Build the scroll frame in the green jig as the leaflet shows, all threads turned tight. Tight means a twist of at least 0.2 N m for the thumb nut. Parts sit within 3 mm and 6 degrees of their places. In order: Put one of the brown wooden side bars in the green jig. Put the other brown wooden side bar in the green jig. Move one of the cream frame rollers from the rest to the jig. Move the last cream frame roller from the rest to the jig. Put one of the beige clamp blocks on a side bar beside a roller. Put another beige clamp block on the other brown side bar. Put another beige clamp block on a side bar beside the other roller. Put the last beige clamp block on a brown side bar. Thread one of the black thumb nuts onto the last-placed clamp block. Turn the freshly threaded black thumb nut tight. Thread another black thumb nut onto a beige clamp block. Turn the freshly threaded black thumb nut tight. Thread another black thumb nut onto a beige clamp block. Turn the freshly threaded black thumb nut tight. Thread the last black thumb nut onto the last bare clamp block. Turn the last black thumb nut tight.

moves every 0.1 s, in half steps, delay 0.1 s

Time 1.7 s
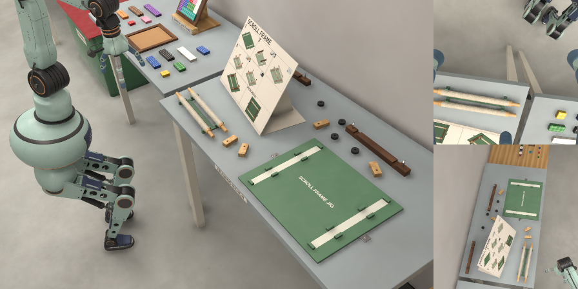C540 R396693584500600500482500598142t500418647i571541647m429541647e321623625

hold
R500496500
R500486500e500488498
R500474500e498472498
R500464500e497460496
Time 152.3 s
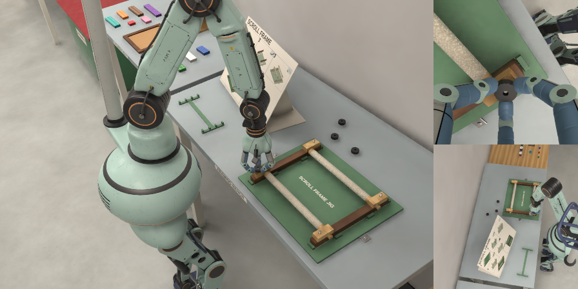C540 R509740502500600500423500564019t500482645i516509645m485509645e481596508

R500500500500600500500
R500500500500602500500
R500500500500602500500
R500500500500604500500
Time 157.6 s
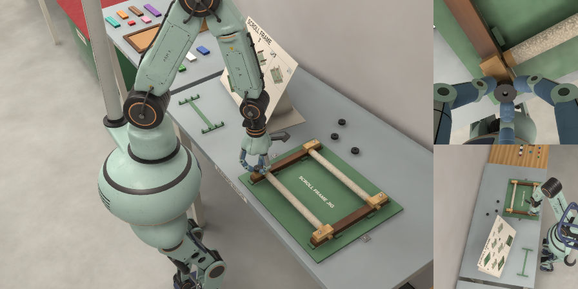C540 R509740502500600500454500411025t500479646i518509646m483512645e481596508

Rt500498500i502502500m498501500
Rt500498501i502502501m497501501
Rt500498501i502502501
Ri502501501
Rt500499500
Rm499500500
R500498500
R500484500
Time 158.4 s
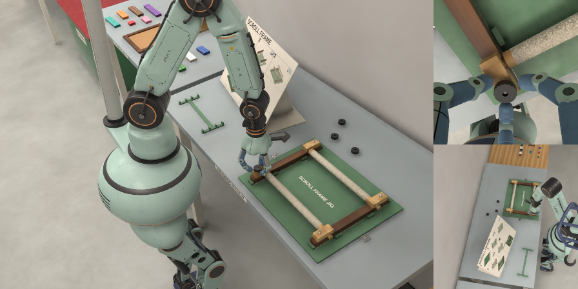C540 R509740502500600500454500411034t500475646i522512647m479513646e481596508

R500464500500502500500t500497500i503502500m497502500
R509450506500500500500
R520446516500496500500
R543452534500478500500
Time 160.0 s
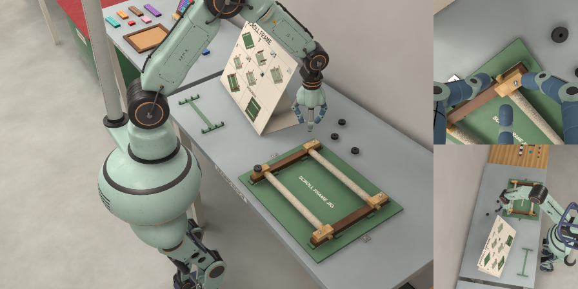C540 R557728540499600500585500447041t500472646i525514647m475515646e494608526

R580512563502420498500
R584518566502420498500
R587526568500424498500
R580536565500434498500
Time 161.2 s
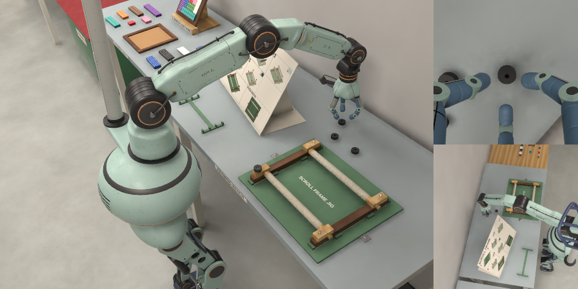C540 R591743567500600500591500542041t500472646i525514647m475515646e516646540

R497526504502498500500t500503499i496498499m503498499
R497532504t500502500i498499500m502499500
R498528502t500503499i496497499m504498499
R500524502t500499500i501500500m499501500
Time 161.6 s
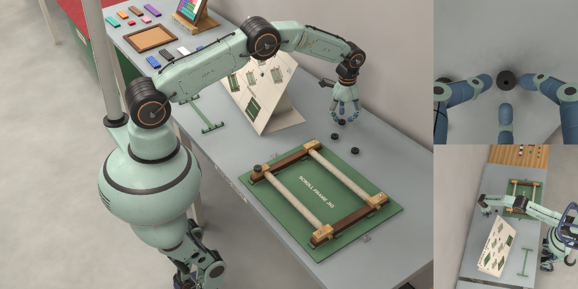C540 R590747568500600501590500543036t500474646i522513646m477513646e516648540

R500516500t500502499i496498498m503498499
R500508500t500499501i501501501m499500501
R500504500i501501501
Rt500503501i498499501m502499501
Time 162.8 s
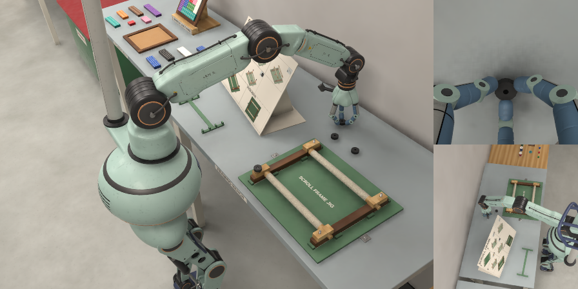C540 R590751568500600501590500543022t500481646i516510646m483510646e517651541

Rt500505499
hold
Rm505497498
Ri494497497
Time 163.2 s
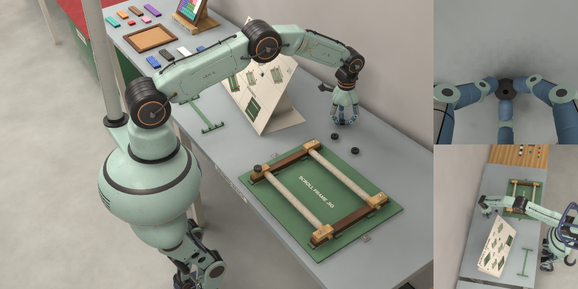C540 R590751568500600501590500543021t500482647i516509647m483510646e517651541

R500496500m506497498
R502478498t500505498
R501458494500498500500i494496498
R495438485500482500500
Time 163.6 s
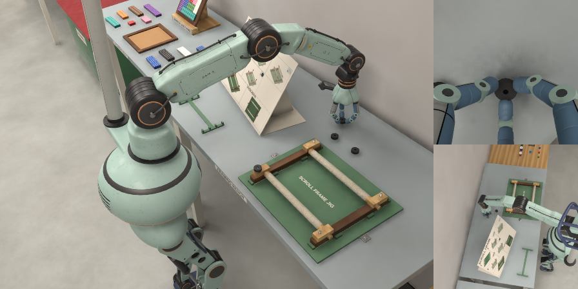C540 R590748568500600501590500543021t500482647i516509646m483510646e517650541

R484430477500460500500i494496497
R475436471500440500500i493496497
R467448466500426500500i493495496m507496497
R464458461498420500500
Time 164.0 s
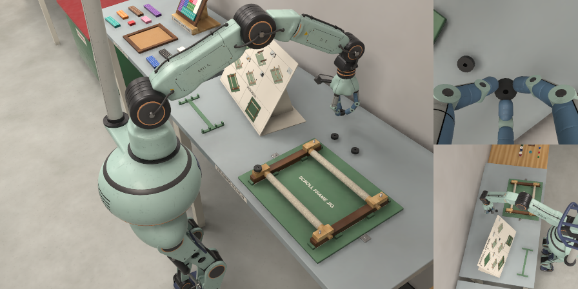C540 R586734562500600501571499571021t500482647i516509647m484510646e513637537

R465466459498420502500
R466472462500418502500
R466476462500418502500
R466480462498418500500
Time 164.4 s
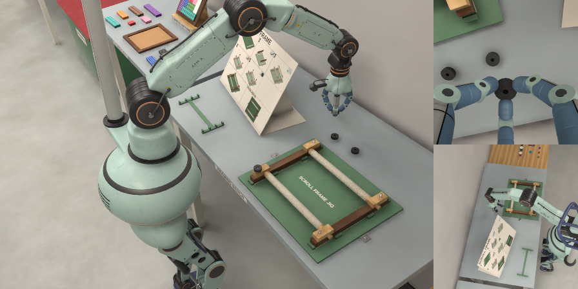C540 R579727554500600501518499598021t500482647i516509646m484509646e507624533

R465484459498418500500
R463488459500418500500
R463494459500418502500
R461500457498418500500
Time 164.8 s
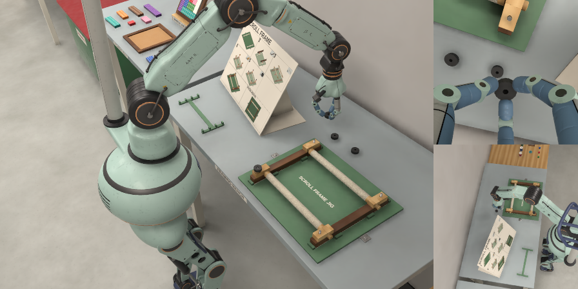C540 R571724545500600501458500591021t500482647i516509646m484509646e501615528

R459508454498420500500
R458520452500422500500
R459532456500428502500
R471540468498448502500
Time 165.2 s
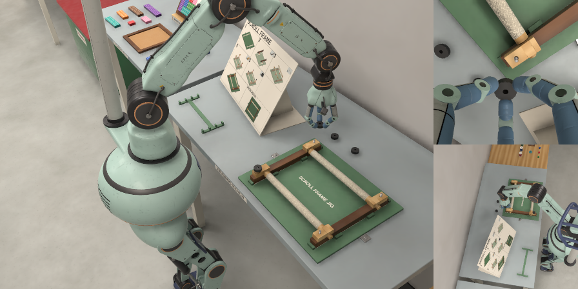C540 R562727535500600501415500552021t500482647i516509646m484509646e497610524

R485540483498472500500
R493528493500488500500
hold
hold
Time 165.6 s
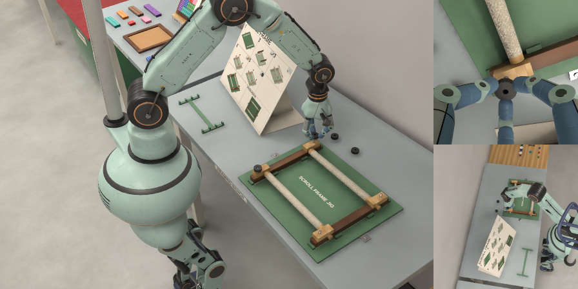C540 R559734531500600500406500535021t500482647i516509646m484509646e498611523

hold
R500502502
R499506504
R499508506
R499506504t500506497i493497497m506496497
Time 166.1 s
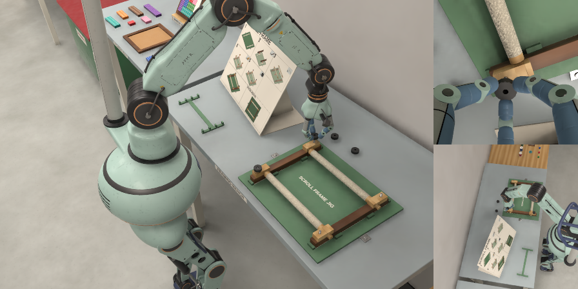C540 R559735532500600500406500535021t500482647i516509646m484509646e498611523

hold
R500504500
R500508500
R500510500
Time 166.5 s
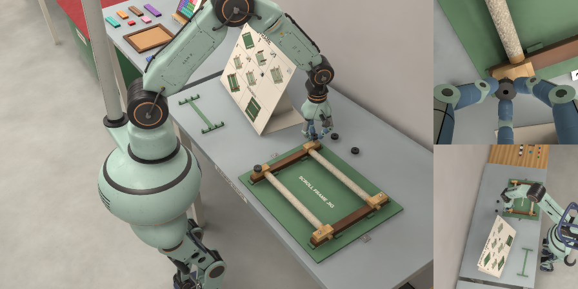C540 R559736532500600500406500535021t500482646i515509646m483509646e499611523

R500510500
R500510500i494495497
R500510500
R500506500
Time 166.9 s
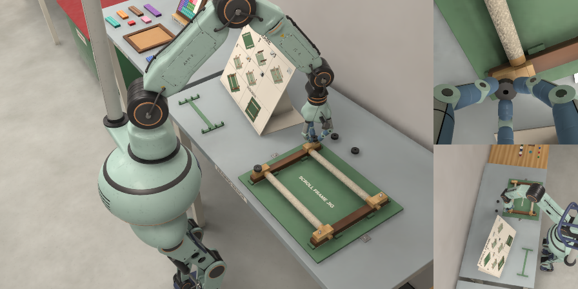C540 R559738532500600500406500535021t500482646i516509646m483509646e500613523

hold
hold
R500502502500542500500
R500502500500586500500
R500502500500604500500
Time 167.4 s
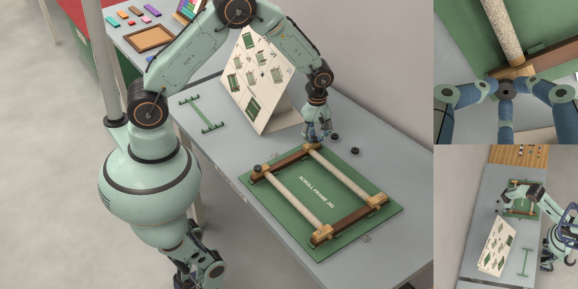C540 R559738532500600500411500546021t500482646i516508646m484509646e500613523

R500502500500608500500
R500502500500606500500
R500502500500608500500
R500502500500606500500
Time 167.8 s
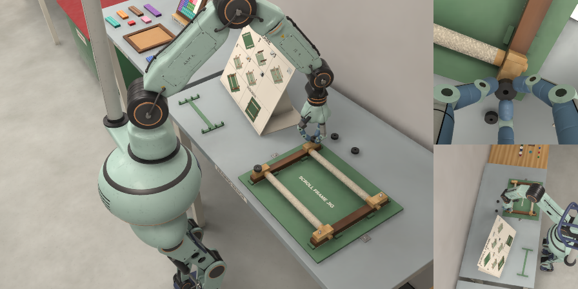C540 R559738532500600500470500595021t500482646i516508646m484510646e500613523

R500502500500606500500
R500502500500604500500
R500502500500604500500
R500502500500608500500
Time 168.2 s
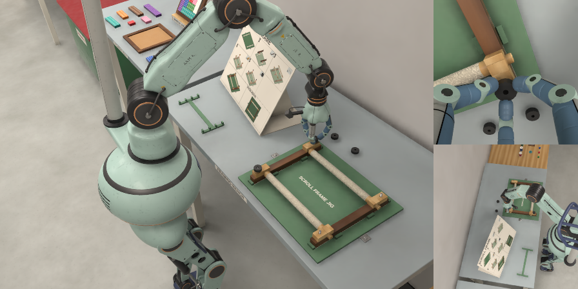C540 R559738532500600500546500589021t500482646i516508646m484510646e500613523

R500502500500608500500
R500502500500608500500
R500502500500606500500
R500502500500606500500
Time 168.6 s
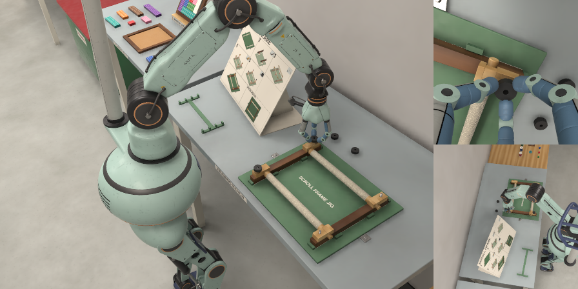C540 R559739532500600500596500529021t500482646i516508646m484510646e500613524

R500502500500606498500i492497497m505495498
R500502500500606498500
R500502500500606500500
R500502500500606500500
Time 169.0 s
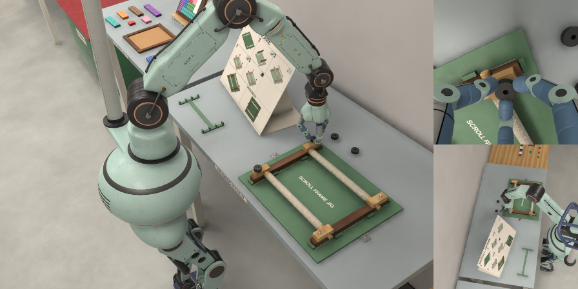C540 R559739532500600500588499452021t500482646i516509646m484509646e500613524

R500502500500608500500
R500502500500608500500
R500502500500606500500
R500502500500606498500
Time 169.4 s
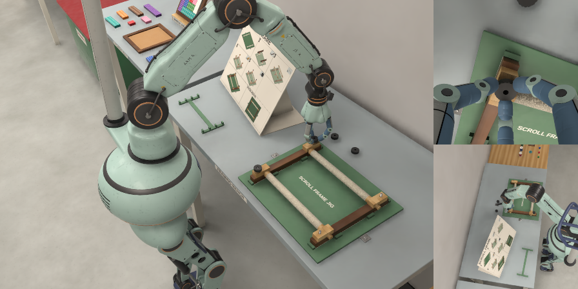C540 R559739532500600499527500404021t500482646i516509646m483509646e500613524

R500502500500606498500
R500502500500606500500
R500502500502608500500
R500502500500606500500
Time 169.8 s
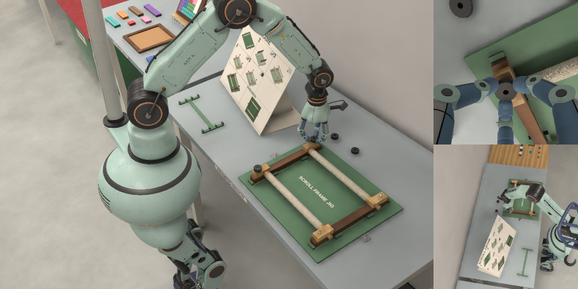C540 R559739532500600500451500413021t500482646i516509646m483509646e500613524

R500502500500600500500
R500502500500562500500
R500502500500522500500
hold
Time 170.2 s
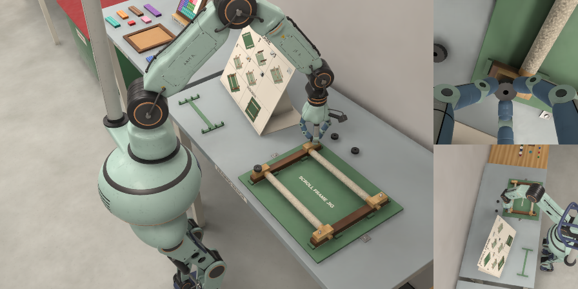C540 R559739532500600500408500462021t500482646i516509646m483509646e500613523

hold
Rt500504499i495497498m505497498
Rt500501499i498499499m502499499
Rt500499500i501501500m499501500
Rt500497500i503502500m497502500
Rm497501500
hold
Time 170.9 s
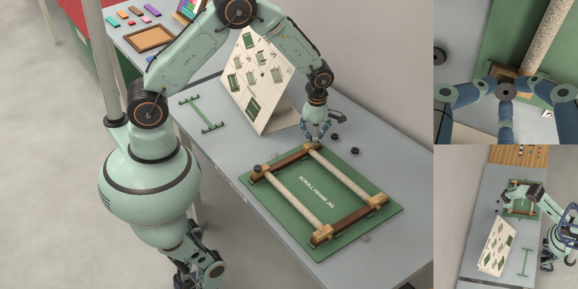C540 R559739532500600500407500463025t500480646i518510646m482510646e500613523

R500500500500492500500t500497500i503502500m497501500
R500500500500454500500
R500500500500412500500
R500500500500392500500t500499500m499501500
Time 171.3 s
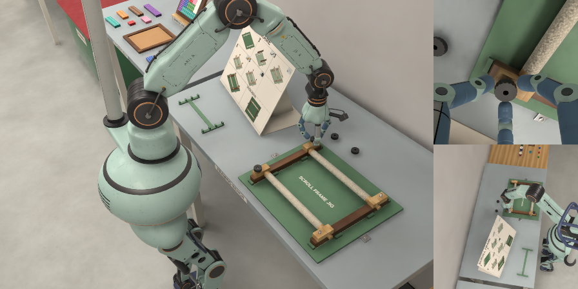C540 R559739532500600500418500443031t500477646i521512646m479511646e501613523

R500500500500388500500t500499500m500501500
R500500500500388500500
R500500500500388500500
R500500500500388500500
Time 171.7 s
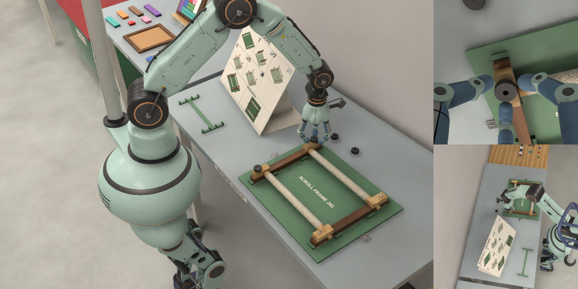C540 R559739532500600500486500401033t500476646i521512647m479512646e500613524

R500500500500388500500
R500500500500390500500
R500502500500390500500
R500502500500390502500
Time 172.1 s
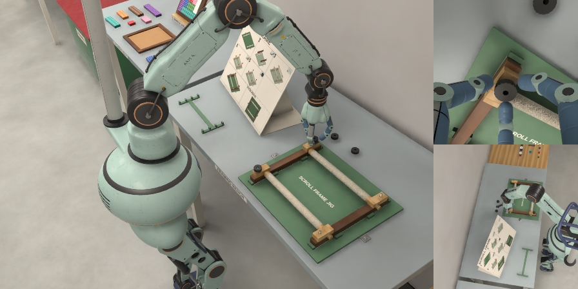C540 R559739532500600500564500423033t500475646i521512647m479512646e500613523

R500500500500390502500
R500500500500388500500
R500500500500388500500
R500500500500388500500
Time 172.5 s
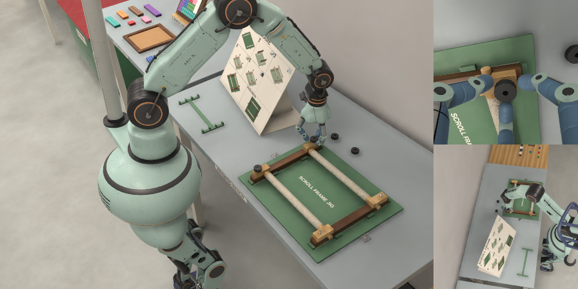C540 R559739532500600500600500496033t500475646i521512647m479512646e501613523

R500500500500390500500
R500500500500390500500
R500500500500388500500
R500500500500388500500
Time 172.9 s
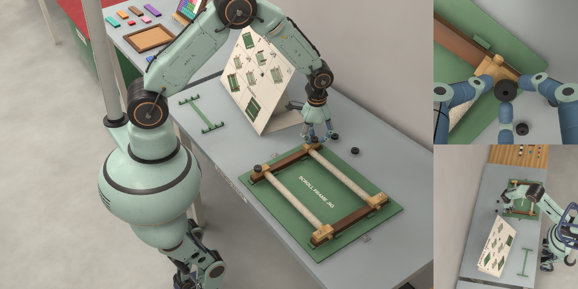C540 R559739532500600500571500570033t500475646i521512647m479512646e501613523

R500502500500388500500
R500502500498388500500
R500500500498390500500
R500500500500390500500
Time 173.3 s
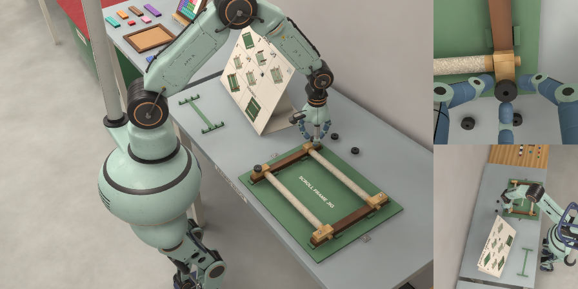C540 R559739532500600500495500600033t500475646i521512647m479512646e501613523

R500500500500390500500
R500500500500390500500
R500500500500388500500i499499500
R500500500500390500500t500504499i495497498m505497498
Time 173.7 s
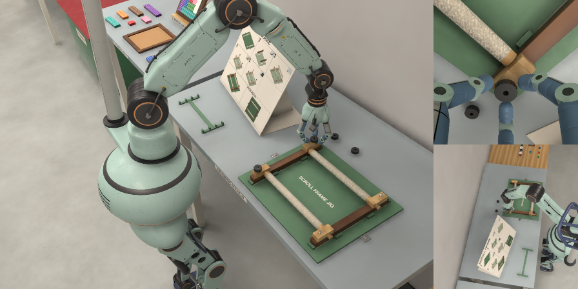C540 R559739532500600500423500564033t500475646i521512647m479512646e501613523

R500500500498396500500t500500501i500499500m500499500
R500500500498436500500t500504499i495497498m506497498
R500500500500476500500t500499501i501501501m499501501
Rt500501500m499501501
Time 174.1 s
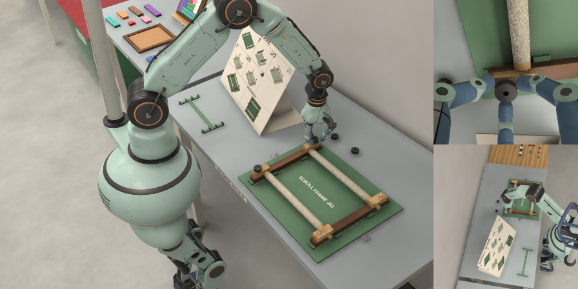C540 R559739532500600500400500510026t500478646i518510645m482510645e501613524

Rt500504500i498499501m502499501
Rt500505500
Rt500502500i499499500m502499500
Rt500503499i495497498m505497498
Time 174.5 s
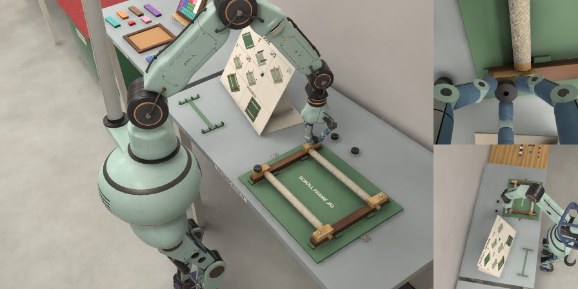C540 R559739532500600500400500509022t500481646i517510646m483510646e501613523

Rt500508496i489494495m510494495
Rt500512494i485491492m514491492
R500500500500508500500t500511495
R500500500500546500500
R500500500500588500500i487493493
R500500500500608500500
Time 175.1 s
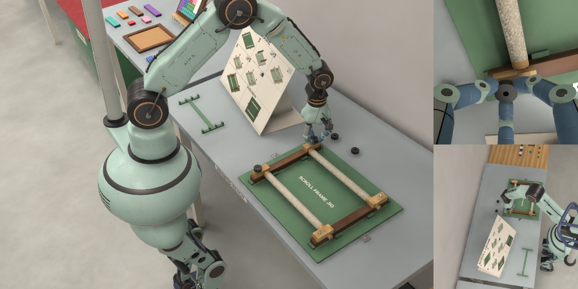C540 R559739532500600500405500532020t500482646i516509646m484509646e501614523

R500500500500610500500
R500500500500610500500
R500500500500610500500
R500500500500610500500
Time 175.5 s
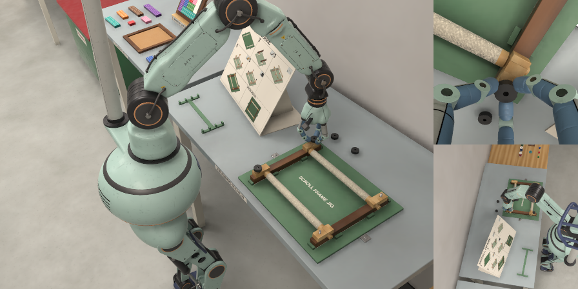C540 R559740532500600500459500591020t500482646i516509646m485509646e501614524

R500500500500612500500
R500500500500612500500
R500500500500612500500
R500500500500610500500
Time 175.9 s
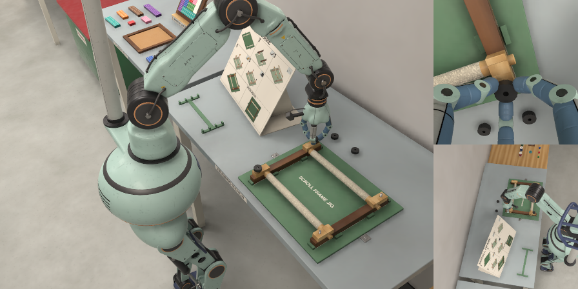C540 R559740532500600500540500592020t500482646i516509646m485509646e501614524

R500500500500610498500
R500500500500610498500
R500500500500612500500
R500500500500610500500
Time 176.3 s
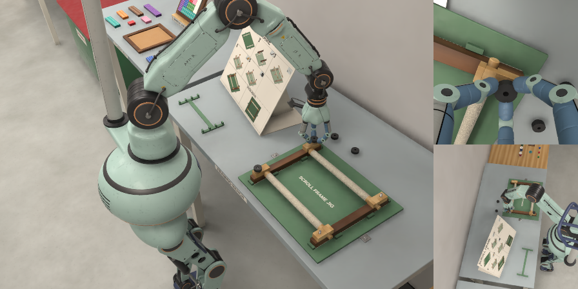C540 R559740532500600500594500533020t500482646i516509646m485509646e501614524

R500500500500612500500
R500500500500612500500
R500500500500612498500
R500500500500610498500
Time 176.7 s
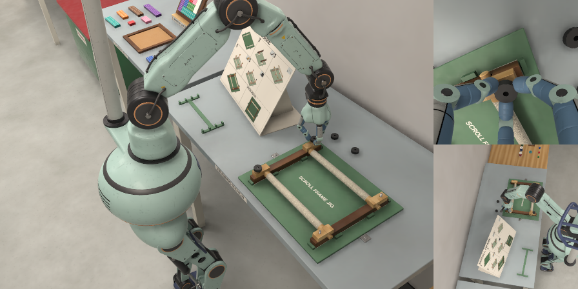C540 R559740532500600500588500452020t500482646i516509646m485509646e501614524

R500500500500612500500
R500500500500612500500
R500500500500612500500
R500500500500610500500
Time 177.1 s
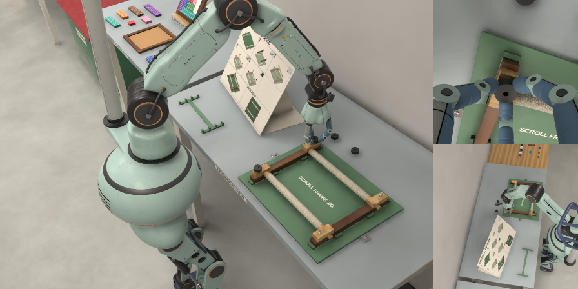C540 R559740532500600500525500403020t500482646i516509646m485509646e501614524

R500500500500614500500
R500500500500614498500
R500500500500610498500
R500500500500610500500
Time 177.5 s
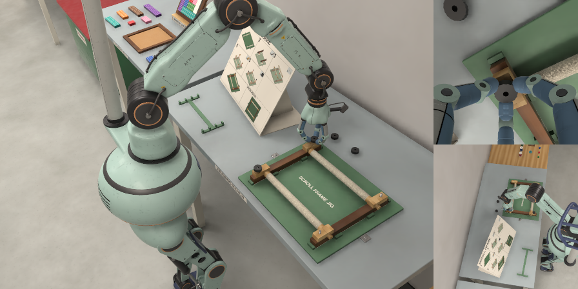C540 R559740532500600500445500417020t500482646i516509646m485509646e501614523

R500500500500602500500
R500500500500566500500i486494493m511492494
hold
hold
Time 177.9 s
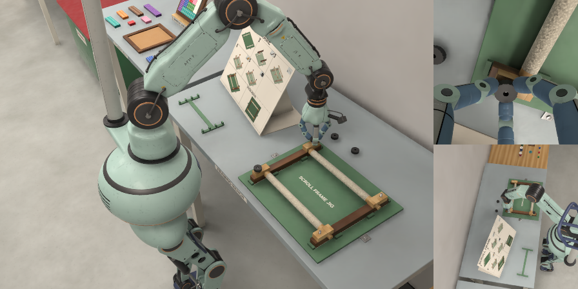C540 R559740532500600500407500462020t500482646i516509646m484509646e501614523

hold
Rt500505498i493496497m506496497
Rt500499500i500499500m501500500
Rt500498500i502501500m498501500
Rt500498500m498501500
R500500500
hold
R500500500500476500500t500498500i502501500m498501500
